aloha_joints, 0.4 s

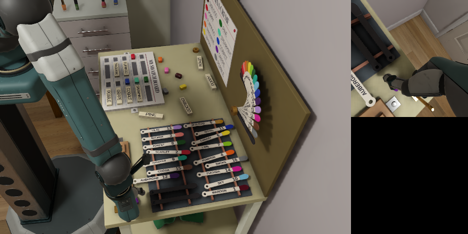R joints 53 51 98 31 21, 366 -366 822, -16 58 -80, 21 -77 -60, 0, tips 64 40 114, 20 45 119, 5 40 64. Torso joints 675. Base. Camera 444 -781 1633, 9 66 -75, 99 -12 2
[0.930, 0.898, 1.703, 0.545, 0.375, 0.00, 0.064, 0.040, 0.114, 0.020, 0.045, 0.119, 0.005, 0.040, 0.064, 0.675, 0.000, 0.000, 0.000]

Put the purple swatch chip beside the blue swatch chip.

[0.930, 0.919, 1.696, 0.530, 0.376, 0.00, 0.064, 0.040, 0.114, 0.020, 0.045, 0.120, 0.005, 0.040, 0.064, 0.675, 0.000, 0.000, 0.000]
